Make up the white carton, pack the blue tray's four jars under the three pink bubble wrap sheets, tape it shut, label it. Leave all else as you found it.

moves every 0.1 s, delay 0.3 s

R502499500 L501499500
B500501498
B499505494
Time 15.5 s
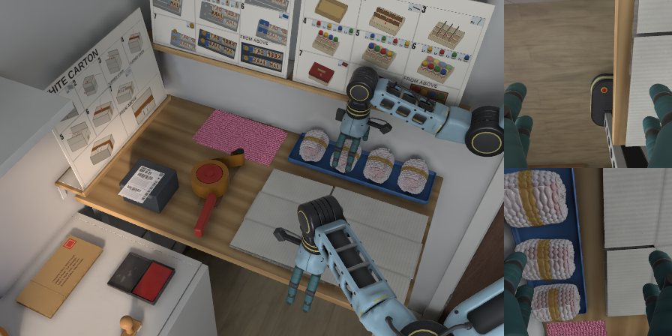C547 R563753498500600500452500412112t519434631i519566631m481566631r481434631e634710470 L529751398500600500548500588112t519566631i519434631m481434631r481566631e564691330

R501500500 B498510488
B498516482
B498521476
B497526469
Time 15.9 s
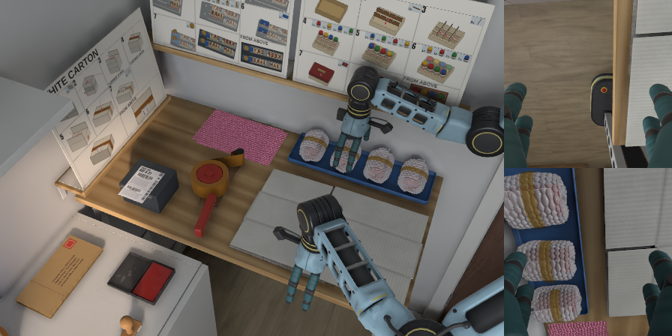C547 R564753498500600500451500413112t519434631i519566631m481566631r481434631e634710469 L529750399500600500549500587112t519566631i519434631m481434631r481566631e563691330

B496530463
B496535458
B495540453
B495544448
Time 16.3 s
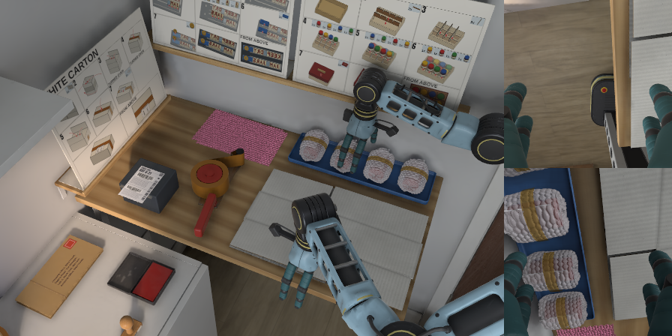C547 R569753496500600500445500417112t519434631i519566631m481566631r481434631e636710464 L526751400500600500555500583112t519566631i519434631m481434631r481566631e556691329

B495548443
B495552438
B495556434
B495559431
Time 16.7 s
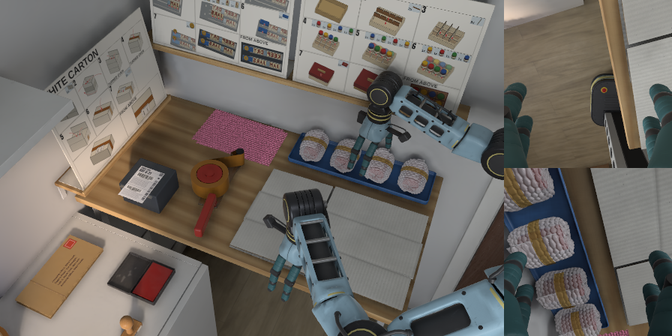C547 R578753492500600500432500426112t519434631i519566631m481566631r481434631e639710448 L520750404500600500568500573112t519566631i519434631m481434631r481566631e537691329

B494561428
B494563424
B495565422
B495567420
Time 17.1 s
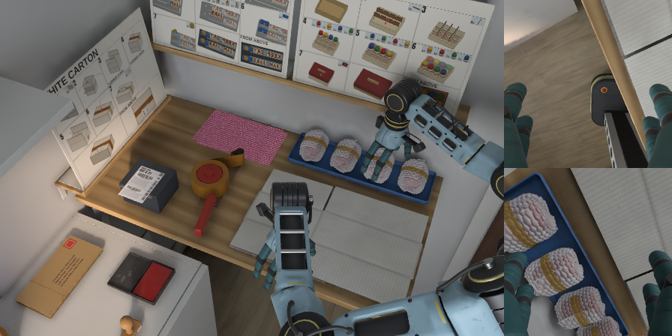C547 R588753485500600500419500441112t519434631i519566631m481566631r481434631e639710429 L514750410500600500581500559112t519566631i519434631m481434631r481566631e516691333

B494569419
B494570417
B494570417
B495570417
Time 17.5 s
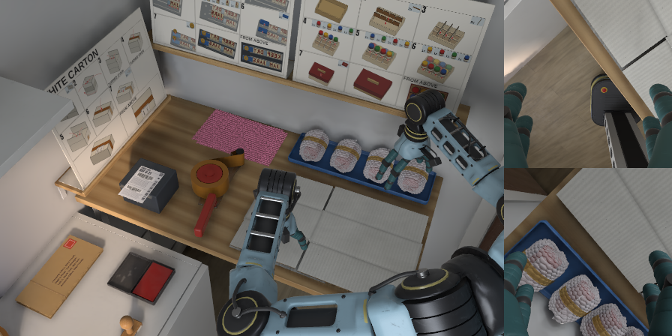C547 R598753474500600500408500461112t519434631i519566631m481566631r481434631e635710408 L508750419500600500592500539112t519566631i519434631m481434631r481566631e493691344

B495569418
B495568418
B494567420
B494566422
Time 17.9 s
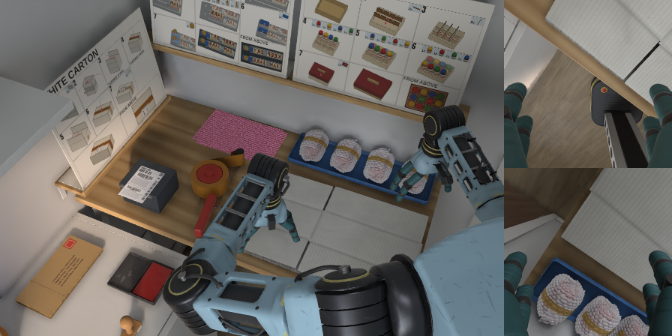C547 R604753463500600500402500482112t519434631i519566631m481566631r481434631e628710393 L505750427500600500598500518112t519566631i519434631m481434631r481566631e477691355

B494564424
B495562427
B495559430
B495556434
